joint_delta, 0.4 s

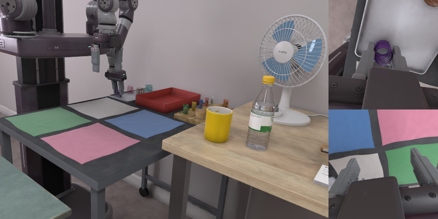R joints -31 21 18 114 0 27 31, 349 -12 245, 0 0 -100, 0 -100 0, 94. L joints 98 24 84 102 0 -42 0, 38 336 37, -3 21 -98, 99 15 0, 31. Torso joints 819. Base. Camera 1158 -701 421, -58 76 -30, 78 62 7

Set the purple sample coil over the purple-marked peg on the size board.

L477396432626504543504497 B500500500
